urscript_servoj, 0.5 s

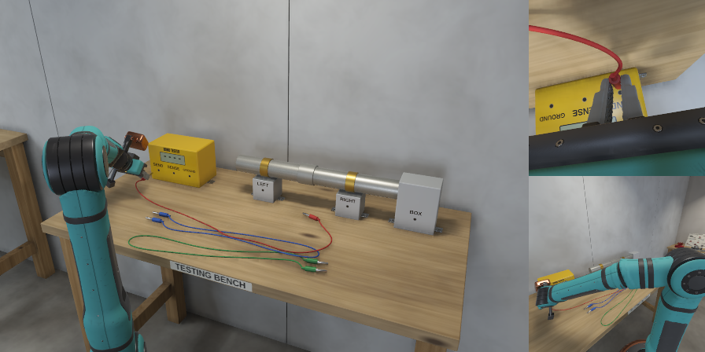R joints -23 -7 121 -47 38 69, 668 154 55, 69 -19 -70, 26 97 0, 12. Camera -767 -556 761, 89 16 -42, 17 -99 -1
servoj([-0.4084, -0.1288, 2.1031, -0.8196, 0.6563, 1.2087])
rq_move(227)

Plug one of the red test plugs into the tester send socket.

servoj([-0.3619, -0.0858, 2.0612, -0.8059, 0.6368, 1.1772])
rq_move(255)
